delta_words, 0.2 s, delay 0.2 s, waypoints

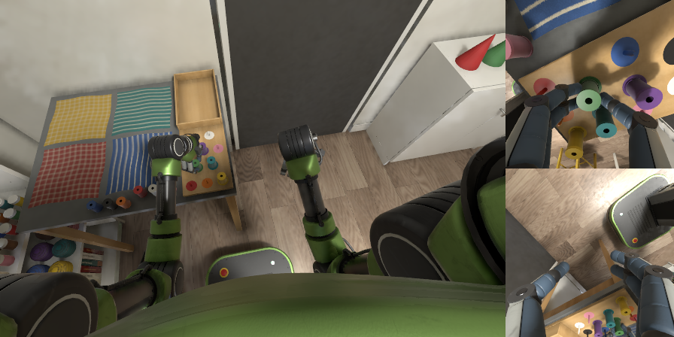R 127 674 354, 0 100 0, -33 0 -94, 60, tips 0 -39 145, 12 38 146, -12 38 146. L -214 759 392, 0 100 0, 33 0 94, 22, tips 0 21 145, 12 -19 147, -12 -18 146. Base. Camera 808, 0 90 44, 100 0 0

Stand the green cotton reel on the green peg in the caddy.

R left 1 tipaway 0 open 1t500499500i500501500m500501500 L right 0 tipaway 0 open 3t500502500i500498500m500498500 B500500499
